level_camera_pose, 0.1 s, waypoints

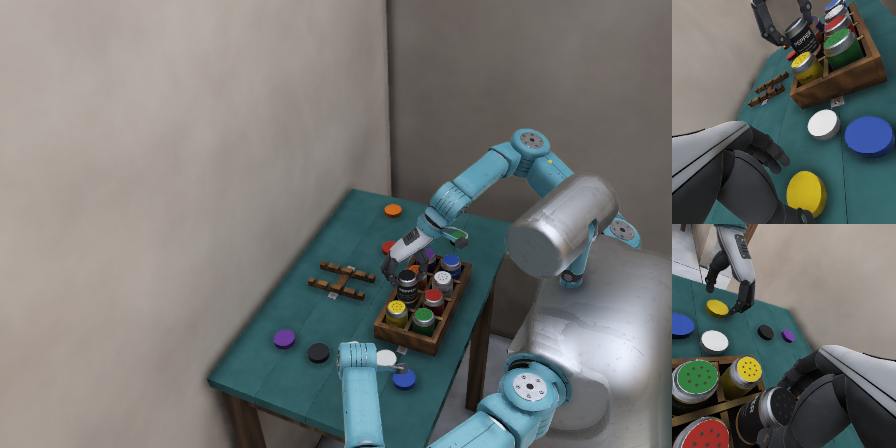R 88 1039 1081, 0 100 0, -99 0 -17, 43, tips 15 17 124, 22 76 125, 4 74 125. L -41 1112 848, 0 100 0, 22 0 -98, 56, tips 15 -11 125, 21 -82 126, 4 -82 125. Base. Camera 2004, -5 62 78, 100 8 0
R522760520500600500401500483043t500500500i500500500m500500500 L490778462500600500522500402056t500500500i500500500m500500500 B500500500

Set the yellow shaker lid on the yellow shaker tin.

R522761521500600500401500483029t501512498i499490498m500496499 L490780462501600501522500403057i501499500
